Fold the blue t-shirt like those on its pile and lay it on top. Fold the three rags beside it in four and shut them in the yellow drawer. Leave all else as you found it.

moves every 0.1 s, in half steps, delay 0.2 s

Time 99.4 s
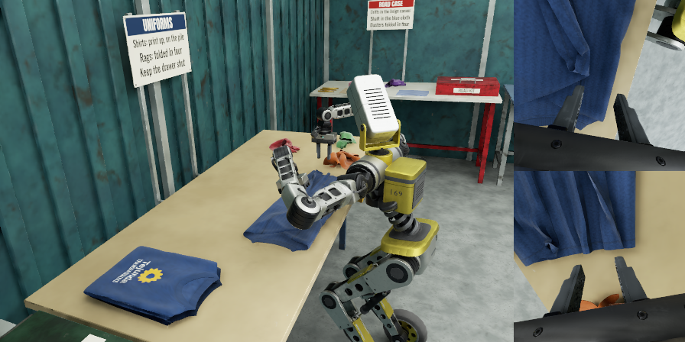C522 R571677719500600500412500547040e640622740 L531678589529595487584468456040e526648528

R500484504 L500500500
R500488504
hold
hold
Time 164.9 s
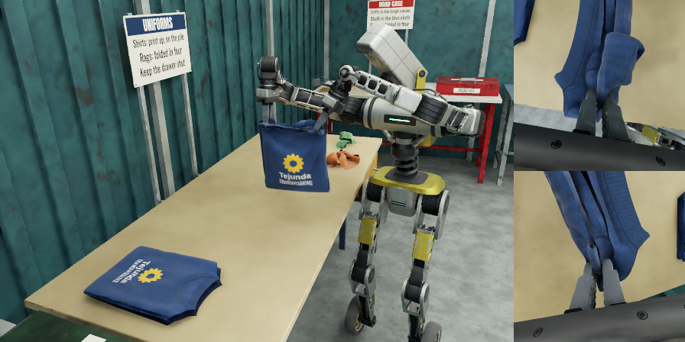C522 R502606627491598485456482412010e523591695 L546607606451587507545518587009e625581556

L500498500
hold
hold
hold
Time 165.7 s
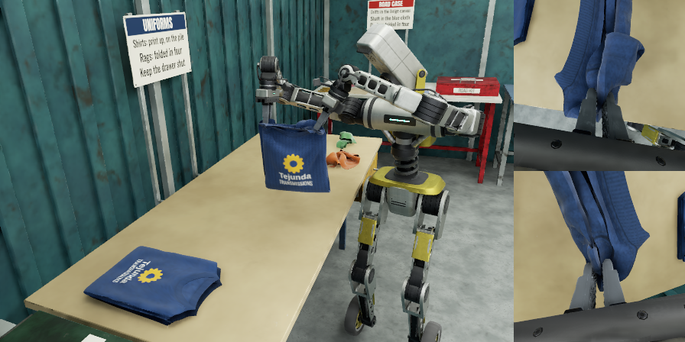C522 R502606627491598485455482412010e523590695 L546606606451587507545518587009e625581556

hold
hold
hold
hold
hold
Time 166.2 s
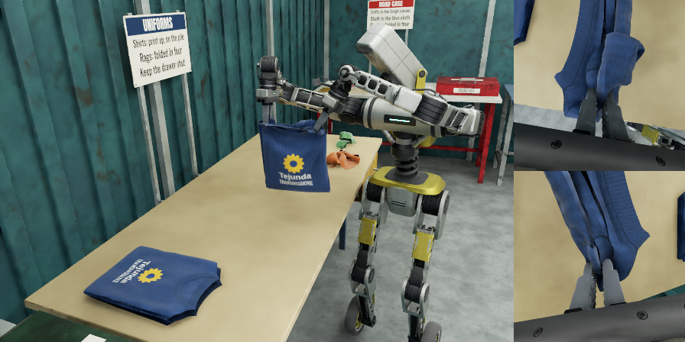C522 R502606627491598485455482412010e523590695 L546606606451587507545518587009e625581556

B500500501
B503500510
B509500527
R500500496 L502500496500498500500 B515501545
L501500492 B519501557
B520501561
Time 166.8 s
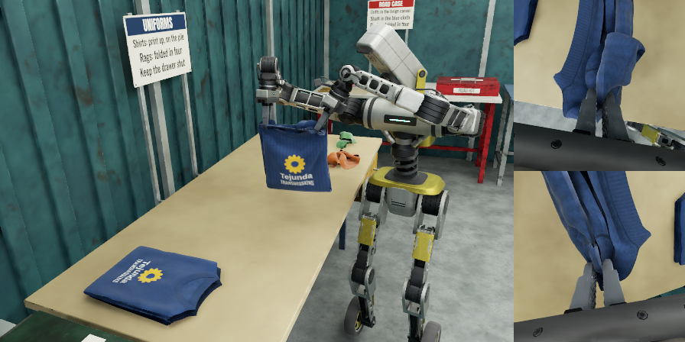C522 R502606619492598484460482410010e518591683 L547606599451587504540518590009e629581552

R500498498 B519501558
B516501548
B511500533
R500498504 B505500514
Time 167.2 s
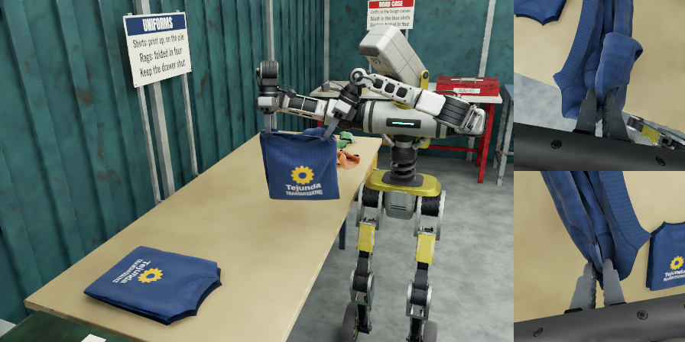C522 R504606586495598483476482405010e508590654 L552606575451587496524518595009e641581544

R499498508 L499498506 B503500502
B507500498
B515500499
L499502494 B522500499
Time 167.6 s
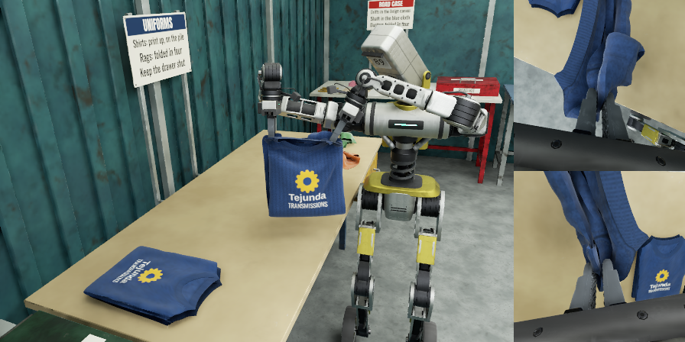C522 R505606579496598483480482404010e507591649 L554606570451587493520518596008e642580542

R500502496 B528500500
B534500500
B539500499
B544500499
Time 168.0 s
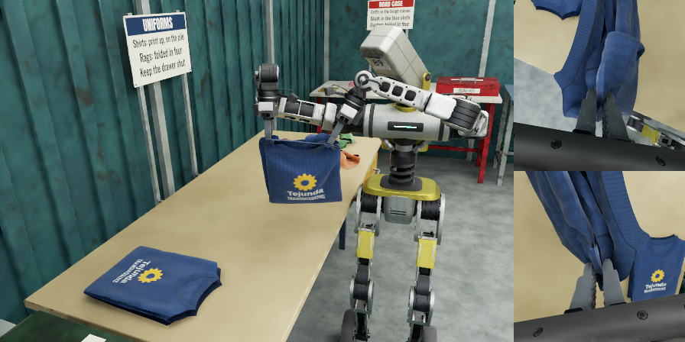C522 R501606570496598483480482404010e503591639 L550606561451587494520518596008e638581531

B549500499
B554500499
B558500499
B561500499
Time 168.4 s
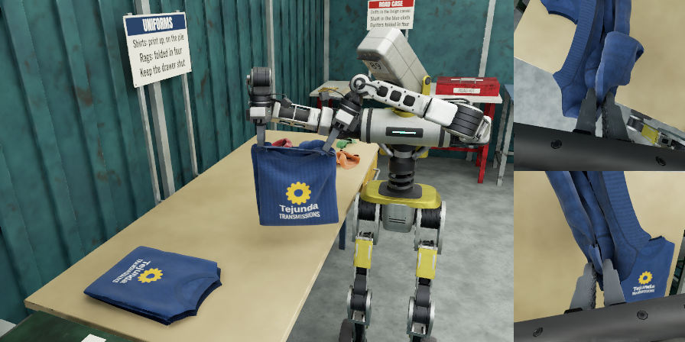C522 R494606552496598483480482404010e495591620 L543606542451587494520518596008e630581512

B565500499
B568500498
B570500498
B571500499
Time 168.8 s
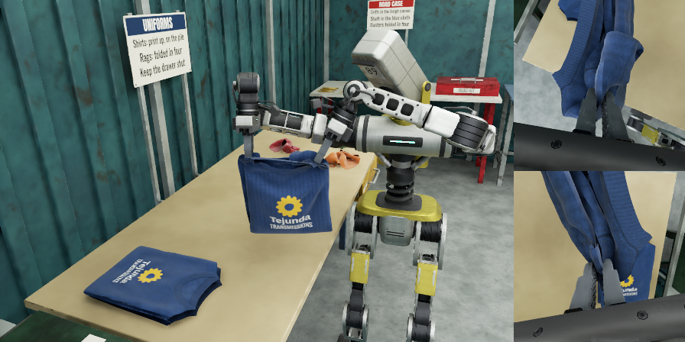C522 R484606527496598483479482404010e485591594 L532606517451587494520518596008e619581486

B572500499
B573500498
B574500498
B574500499
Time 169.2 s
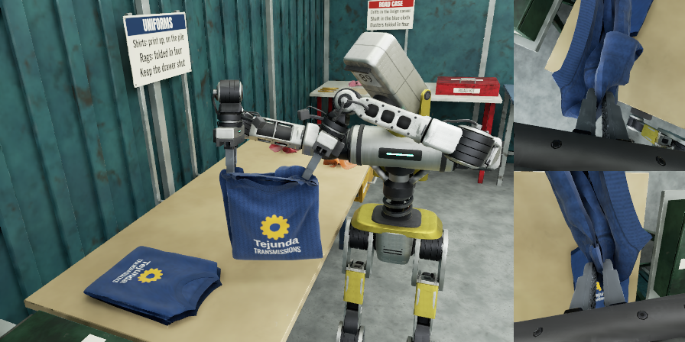C522 R472606499495598483479482404010e474591566 L521606489451587494521518596008e608581457

B572500499
B570500498
B569499498
B567499499
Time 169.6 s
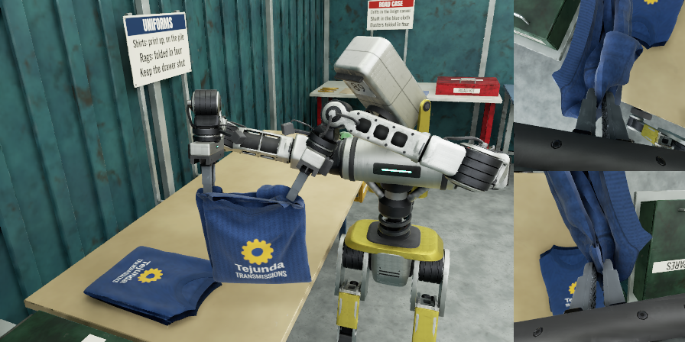C522 R460606470495598483478482404010e462591537 L509606459451587495521518596008e595581427

B563500499
B559500499
B555500499
B551500499
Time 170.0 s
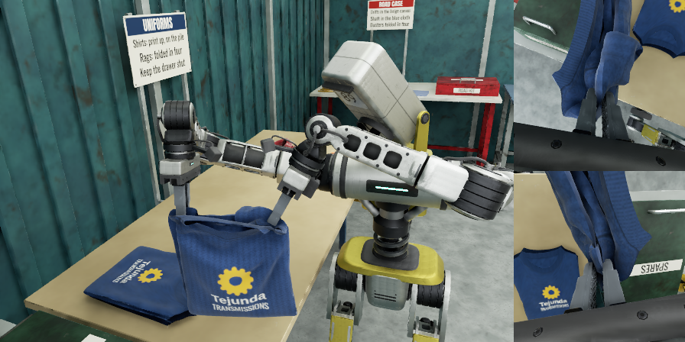C522 R449606444495598483478482404010e452591512 L498607433451587495522518596008e585581402

B547500499
B542500499
B536500499
B530500499
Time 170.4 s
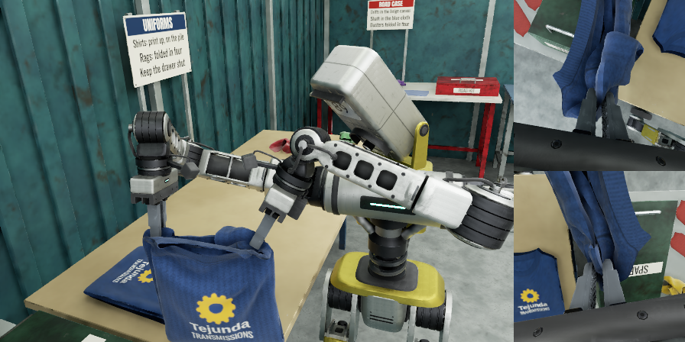C522 R441606424495598483478482404010e444591493 L489606414451587495522518596008e576581383

B524500500
B518500500
B512500500
B506500500
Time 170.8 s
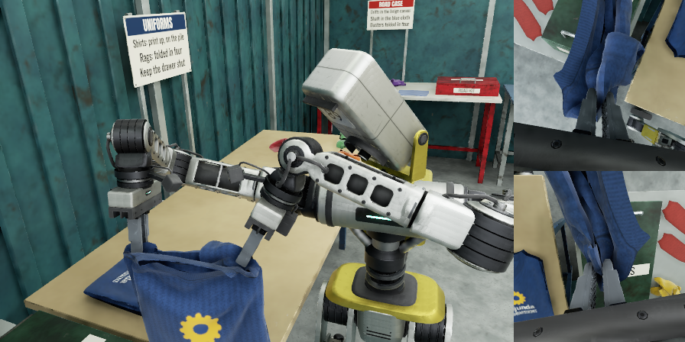C522 R436606413495598483478482404010e440591483 L484606402451587495522518596008e572581372

hold
hold
hold
hold
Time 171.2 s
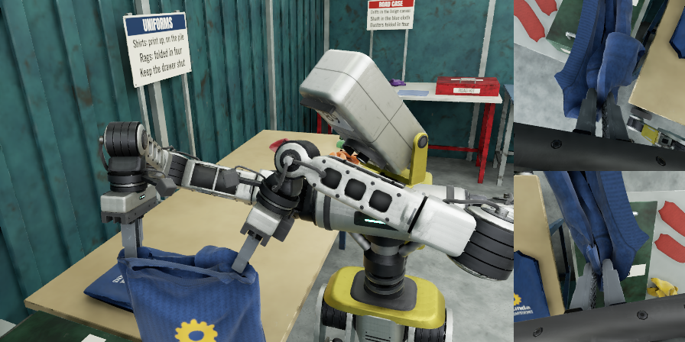C522 R435606411495598483478482404010e439591482 L484606400451587495522518596008e572581371

hold
hold
hold
B500500496
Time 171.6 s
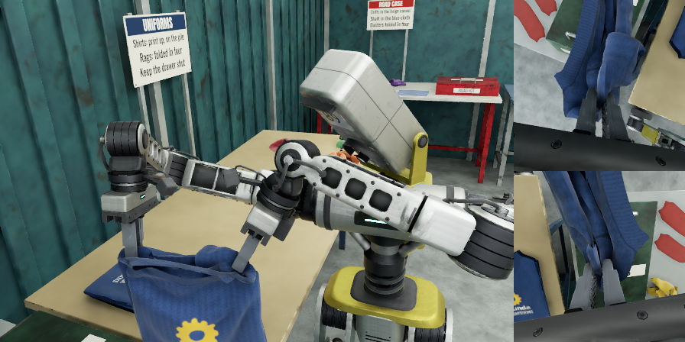C522 R435606411495598483478482404010e439591482 L484606400451587495522518596008e572581371

B500500490
B500500483
B500500476
R500500502 B500500470
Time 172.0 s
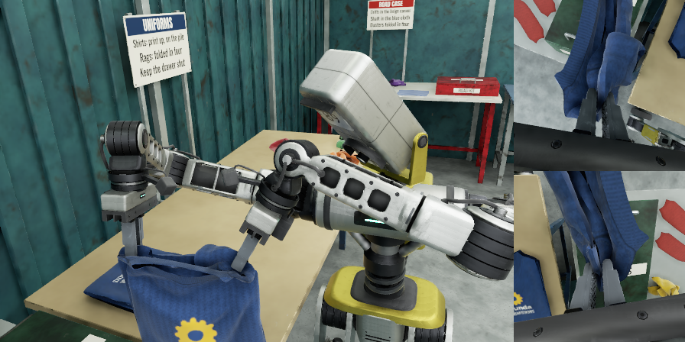C522 R435606414495598483476482405010e440591485 L483606402451587496524518595008e569581371

L500500502 B500500464
B500500458
B500500451
B500500446
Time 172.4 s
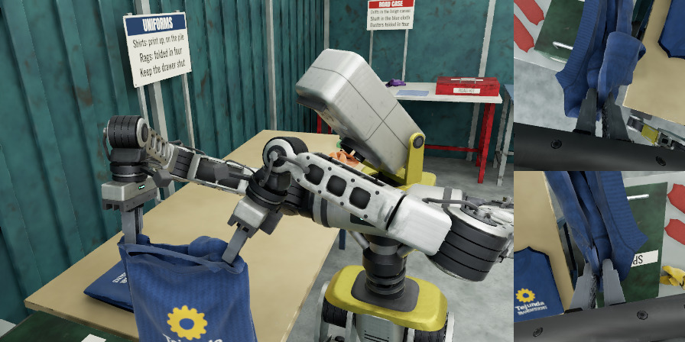C522 R431606427493598484467482407010e444591499 L477606411450587501533518593008e560581371

R498500502 B500500441
R498500502500502500500 L500500502500502500500 B500500437
B500500432
B500500428
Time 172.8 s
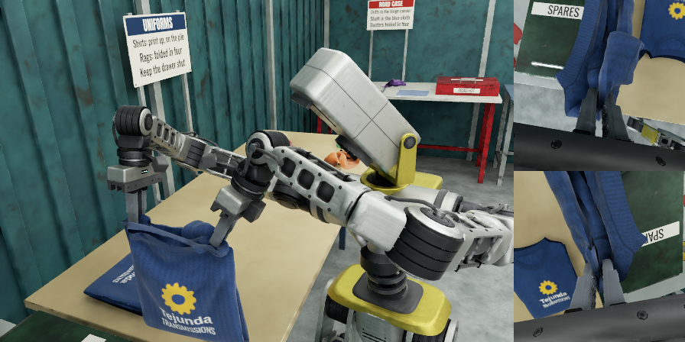C522 R427606450491598485452482414010e452591520 L471606426451587509548518586008e544581374

B500500425
L500498500 B500500422
B500500419
R502498502 B500500417
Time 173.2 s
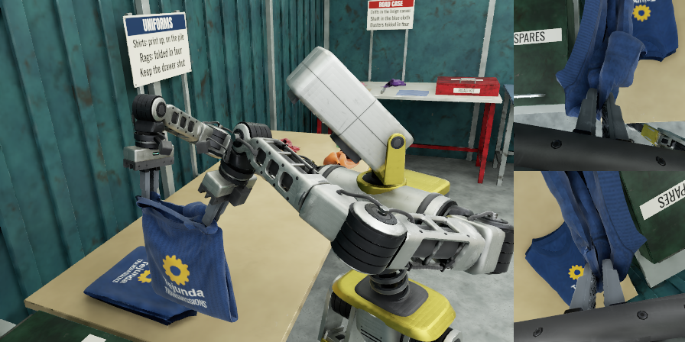C522 R428606481488598487434482427010e469591544 L466607448455587519566518573008e526581381

B500500416
B500500416
R500500500 B500500415
B500500415
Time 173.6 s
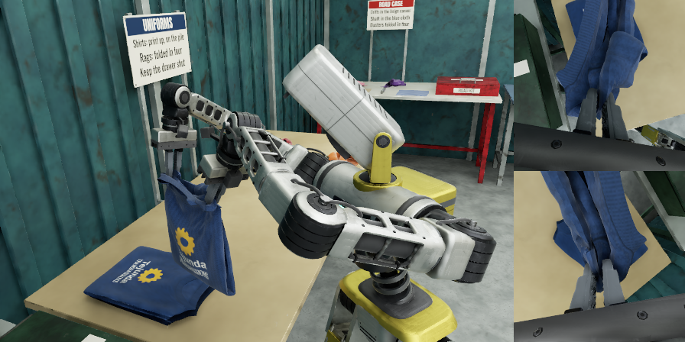C522 R438606515485598491418482446010e493591566 L466606474461587530582518554008e508581394

B500500416
B500500418
B500500419
B500500422
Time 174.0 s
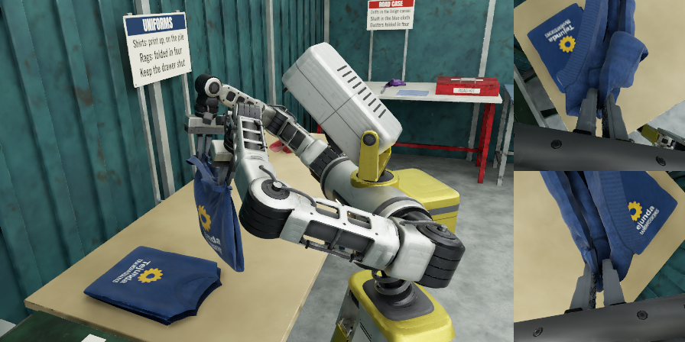C522 R457606546483598495407482468010e522591581 L473606499470587539593518532008e493581412

B500500425
B500500428
B500500431
B500500436
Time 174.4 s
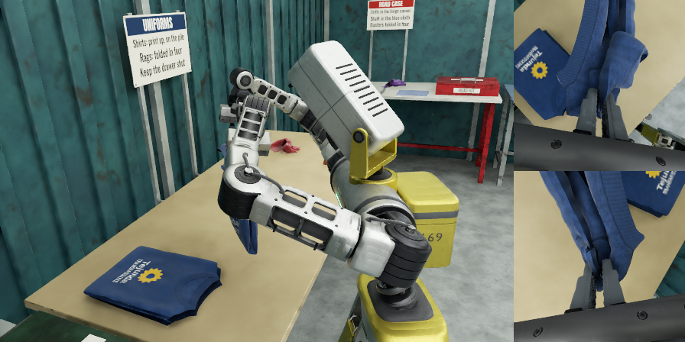C522 R480606569482598499402482491010e551591588 L485606520480587545598518509008e484581430

B500500441
R498500498 B500500446
B500500451
B500500457
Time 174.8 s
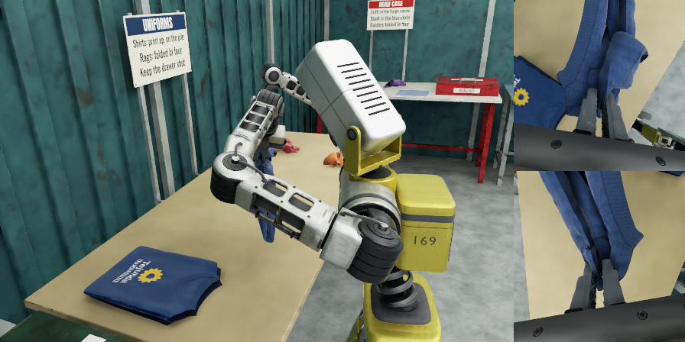C522 R502606584482598502402482509010e575591589 L498606535488587548598518491008e480581445

B500500463
B500500469
B500500476
R498498500 B500500482
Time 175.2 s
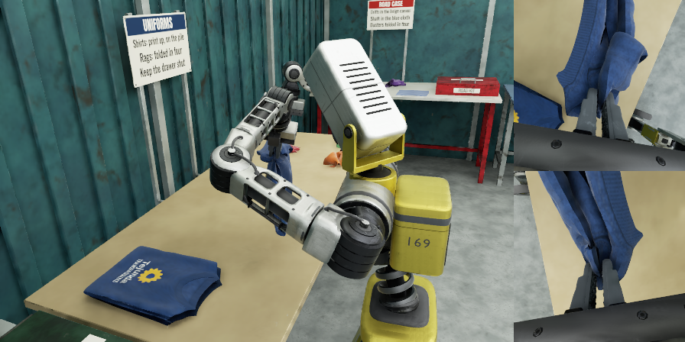C522 R518606591483598505404482521010e590591587 L508606543494587549596518479008e479581455

R496498498 L498500498 B500500489
R498500498
hold
hold
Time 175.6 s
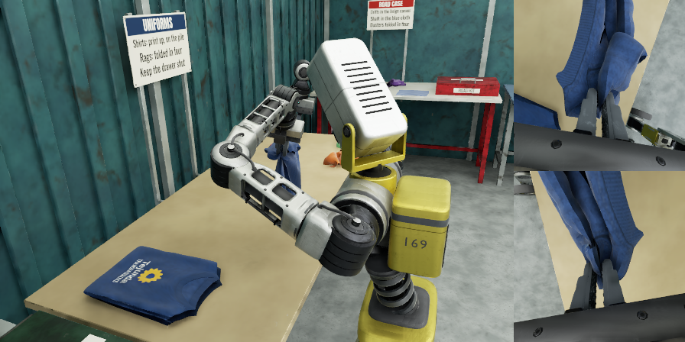C522 R524606593483598505405482526009e594591586 L512606545497587549595518474008e479581459

hold
hold
B504500500
B515500501
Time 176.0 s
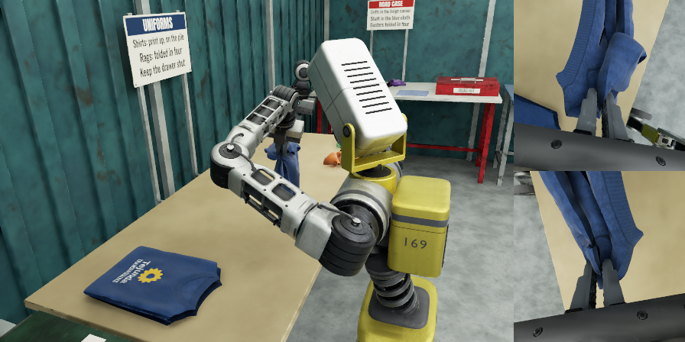C522 R524606593483598505405482526009e594591586 L511606545497587549595518474008e479581458

B531500503
B543500504
B546500505
B540500504
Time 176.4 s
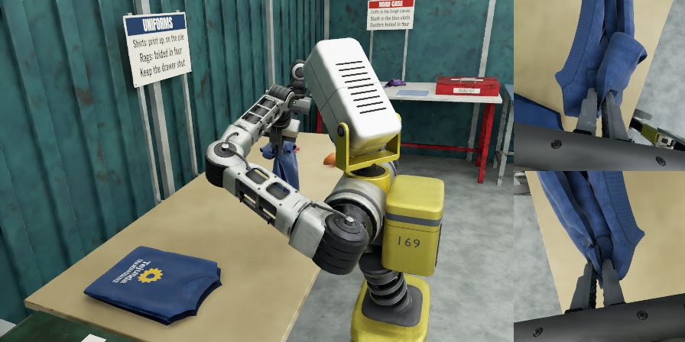C522 R516606596482598506405482525009e583591591 L504606548496587550595518475008e469581462

B525500502
hold
hold
hold
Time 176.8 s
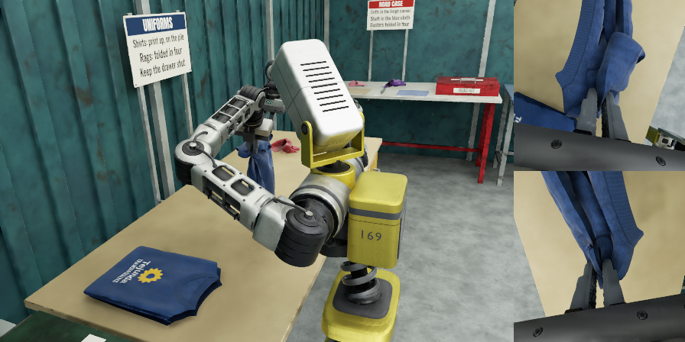C522 R500607602483598505405483524009e571591596 L488607554496587549595518476008e457581467

hold
hold
hold
hold
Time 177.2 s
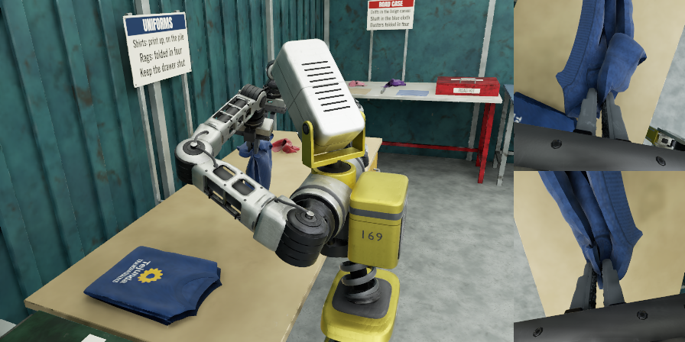C522 R501606602483598505405482525009e572591596 L489606554496587549595518476008e458581466

hold
hold
hold
hold
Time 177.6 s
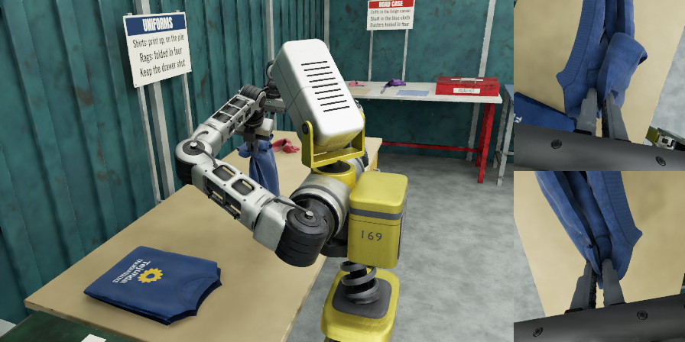C522 R501606602483598505405482525009e572591596 L489606554496587549595518476008e458581466

hold
hold
hold
hold
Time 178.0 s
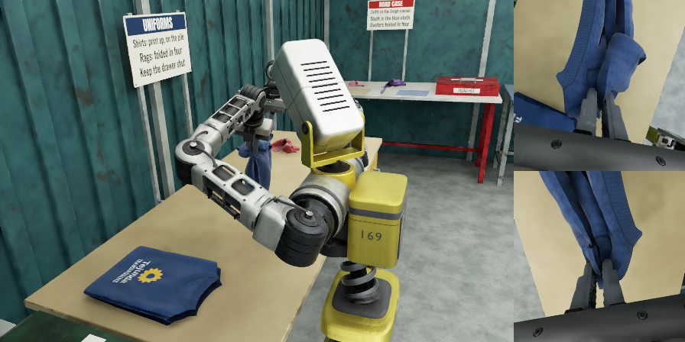C522 R501606602483598505405482525009e572591596 L489606554496587549595518476008e458581466

hold
hold
hold
hold
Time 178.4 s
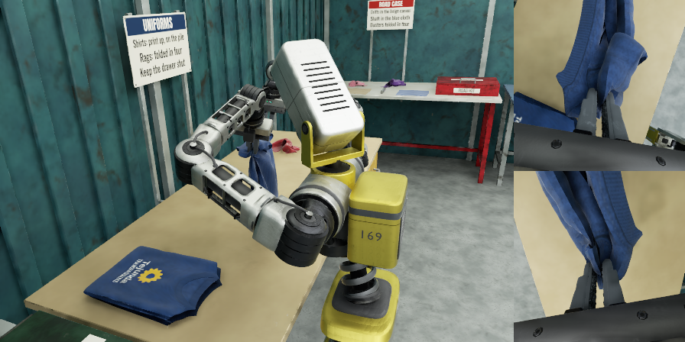C522 R501606602483598505405482525009e572591596 L489606554496587549595518476008e458581466

hold
hold
hold
hold
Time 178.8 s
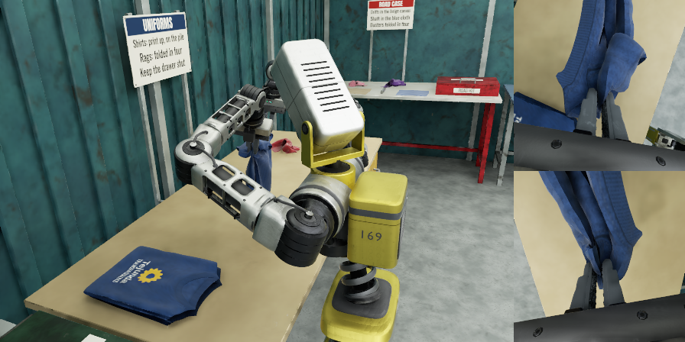C522 R501606602483598505405482525009e572591596 L489606554496587549595518476008e458581466

hold
hold
hold
hold
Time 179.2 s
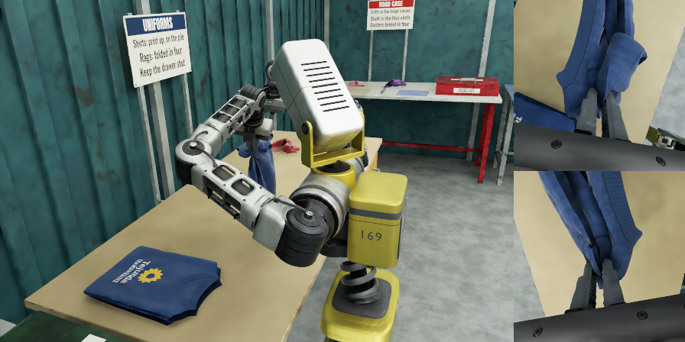C522 R501606602483598505405482525009e572591596 L489606554496587549595518476008e458581466

hold
hold
R482500482500504502500 L480500482500502504500
R466502463503506506500 L460502466501504506500
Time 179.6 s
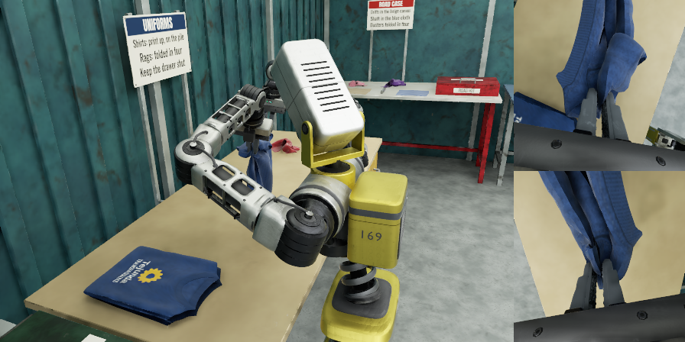C522 R501606602483598505405482525009e572591596 L489606554496587549595518476008e458581466

R457502454503504508500 L449502457503506506500
R457502456501504508500 L451502457503506508500
R460502458501506508500 L454502460501504508500
R460502458503506508500 L454502460501504508500
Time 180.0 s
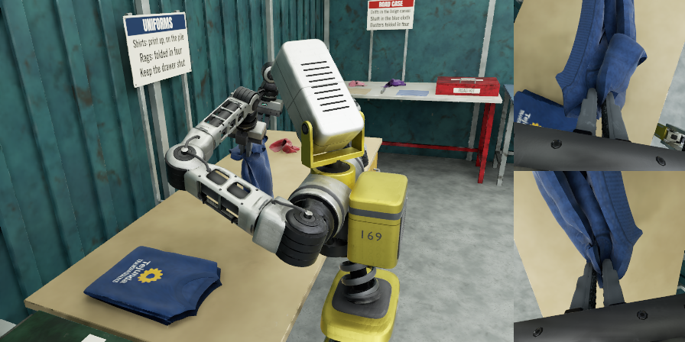C522 R494607594479597507406478527009e568588596 L481607547494586551594522473008e451583457

R458502458503506508500 L452502459501506508500
R458502458501506508500e475476494 L452502459501506508500
R460502458501506508500 L454502458501504508500
R462502458501504508500 L454502458501504508500
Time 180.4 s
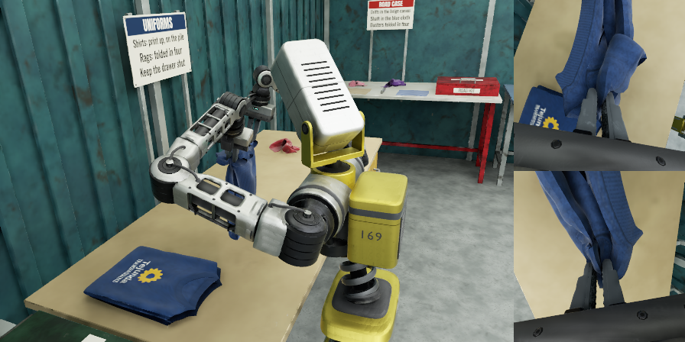C522 R485607585474596510409472530009e562584596 L471607538491585552591528470008e446585447

R459502456503504508500 L454502458501504508500e485506447
R457502456503506508500 L452502461501506508500
R460500458501506508500 L454502458501506508500
R460502460501506508500 L454502458501504506500
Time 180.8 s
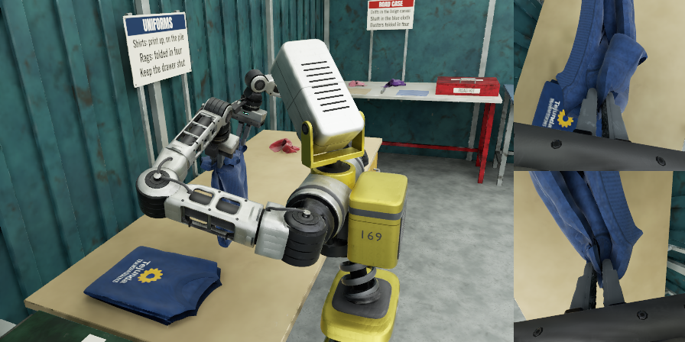C522 R476608576469594513411467532009e555580594 L461608529487584553588534468008e442587436

R460502458503506508500 L454502460501504506500
R459502456503506508500 L452502461501506508500
R460502458501504508500e464476483 L452502459501506508500
R458502460501504508500 L452502461503504508500
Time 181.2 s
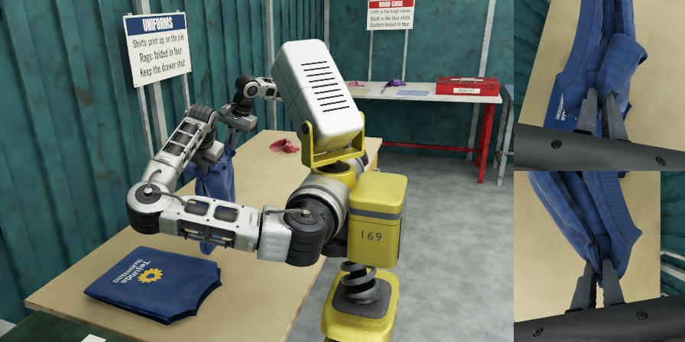C522 R467608567465592516415462535009e546576592 L451608521485583554586538465008e440591425

R453500469503504510500 L449502469503502510500
R447502477503502510500 L445502477503500510500
R446502481503500510500 L442502484503500510500
R444502481505500510500 L442502484505500510500
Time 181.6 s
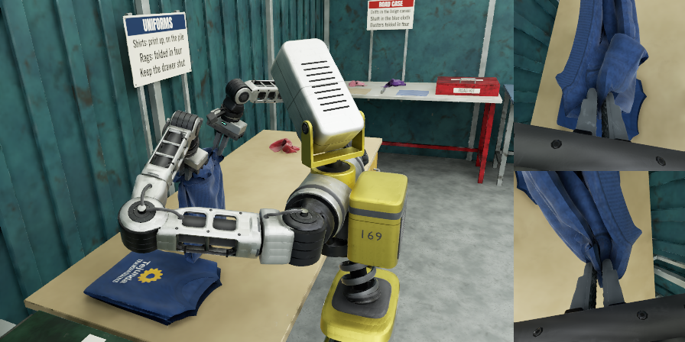C522 R457609559460590518418456537009e538572588 L439609513481581556582544464008e440594416

R444502481505500510500 L442502482505500510500
R446502481503500510500 L442504480503500510500
R446502481503500512500e466492477 L442502484503500510500
R446502481505500512500 L444502483505500510500
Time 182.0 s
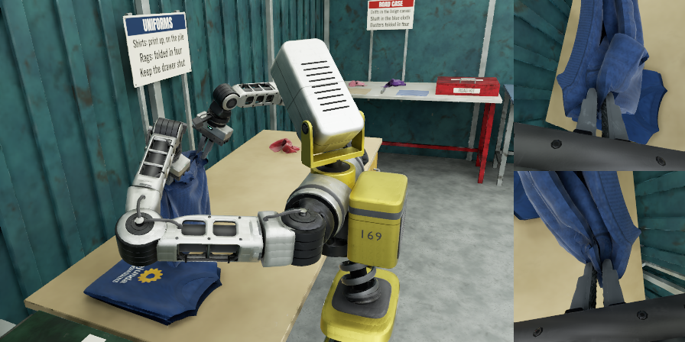C522 R445610555454587521421450535009e529571583 L427610509476577559579551465008e440598411

R446502481505500510500 L442502482505500510500
R444502481503500510500 L442502482503500510500e504506480
R444502481503502510500 L442502484503500510500e504502481
R446502481505502510500 L442502482505500510500
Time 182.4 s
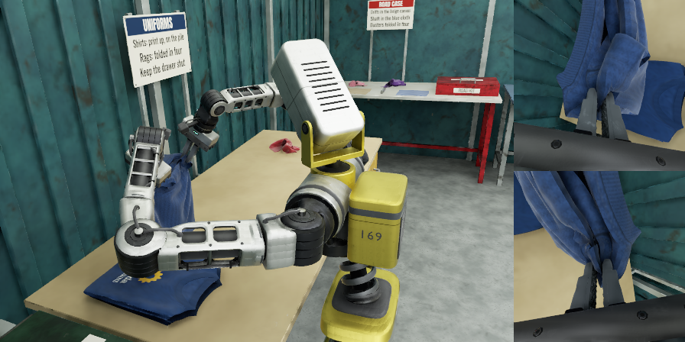C522 R433610551449583523424444533009e520570578 L414610506471574561575557467008e440600407

R446502481505500512500 L442502482505500510500
R446502481503500512500 L442502482505500510500
R446502481503500510500 L444502483503500510500
R444500483505500510500 L444502483503500510500
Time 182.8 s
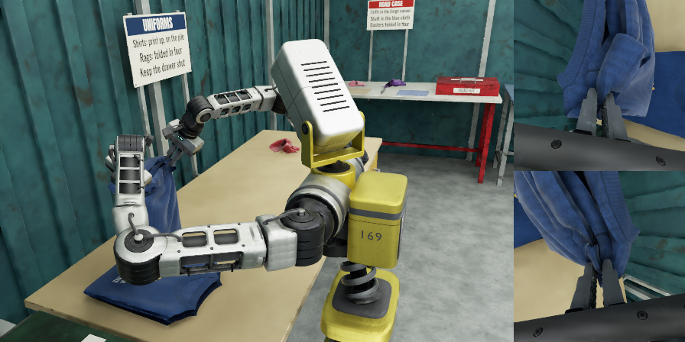C522 R421611547443578526429437532009e512571572 L402611502466570563571563469007e441602404

R446504499505500510500e473506475 L445504497505500510500
R447506515503500512500 L445506516505500510500
R448506523503500512500 L448506525503500510500
R448506525505500510500 L448506525503500510500
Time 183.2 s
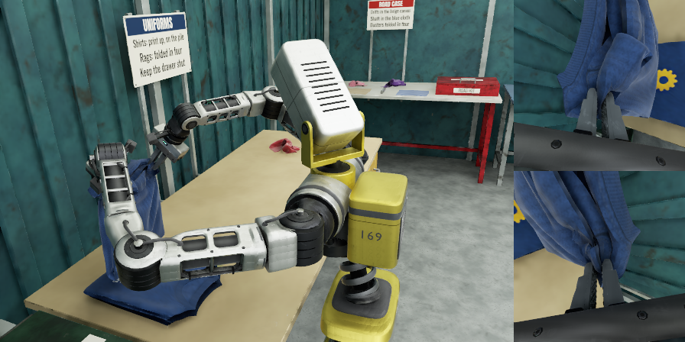C522 R409612545438573528433432530009e505573566 L389612500462566565567568470007e440604406

R448506523505500510500 L448506521505500510500
R448506521505500510500 L448506521505500510500
R448506523503500510500 L448506523505498510500
R448504523503500510500 L448506523503498510500
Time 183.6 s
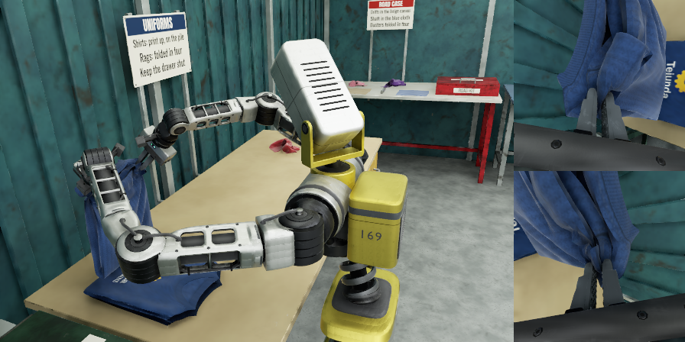C522 R398613551434568530438427528009e500578563 L378613505458561567562573472007e439605414

R448504523505500510500 L446506523503500510500
R450504521505500510500 L450504521505500510500
R469504513 L469504513
R490500503
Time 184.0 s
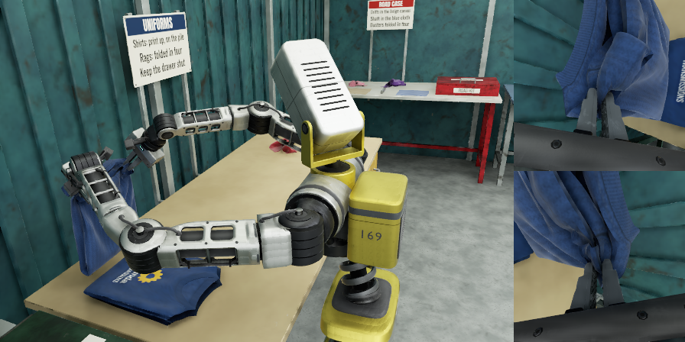C522 R387615556430563532442423526009e494584557 L366615511454557568558577474007e438606424

L502496500500500502500
R502498500500500502500
hold
L500500500
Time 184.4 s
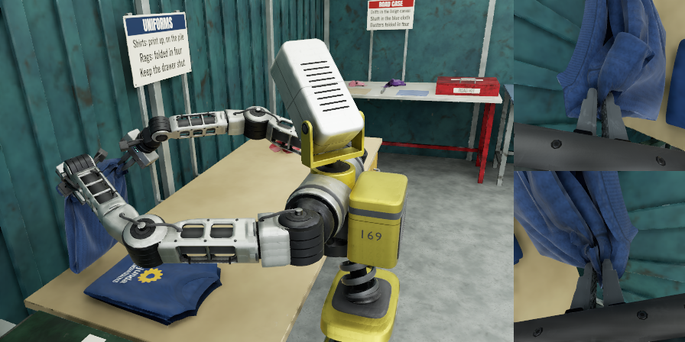C522 R384615557428562532443422525009e494585556 L364615512453555569556579475007e438606425

R500498500
hold
hold
hold
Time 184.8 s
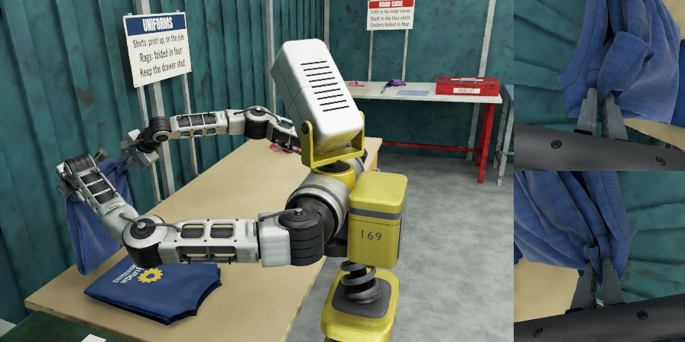C522 R384615557428562532444421525009e494585556 L364615512453555569556579475007e438606425

hold
hold
hold
hold
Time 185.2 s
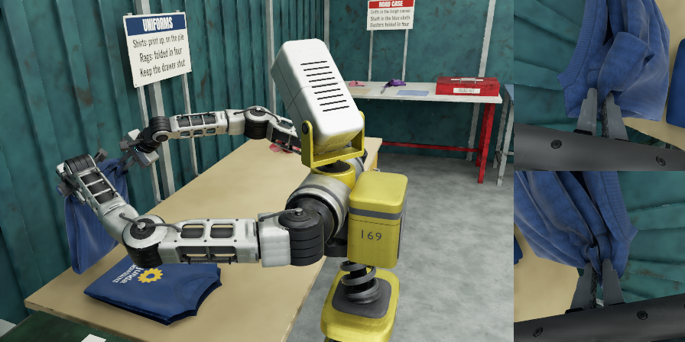C522 R384615557428562532444421525009e494585556 L364615512453555569556579475007e438606425

hold
hold
hold
hold
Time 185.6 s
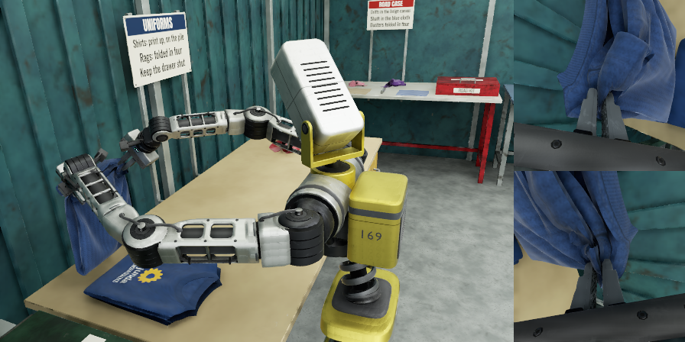C522 R384615557428562532444421525009e494585556 L364615512453555569556579475007e438606425

hold
hold
hold
R498516502500498502500e500498502 L500516500
